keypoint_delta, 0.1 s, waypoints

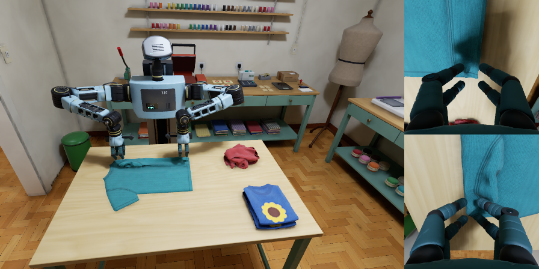R -420 730 937, 0 100 0, 13 0 -99, 15, tips 18 -15 131, 19 16 131, -19 16 131, -19 -15 131. L -79 727 973, 0 100 -1, -13 0 99, 25, tips 19 20 131, 19 -20 131, -19 -20 131, -19 20 131. Base. Camera 788, 2 53 85, 100 -4 0

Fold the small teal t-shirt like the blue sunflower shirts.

R511498494501500493500499502t500502499i500497499m500496499r500504499 L501496485501500502502499493t500500500i500500500m500499500r500500500 B500500500
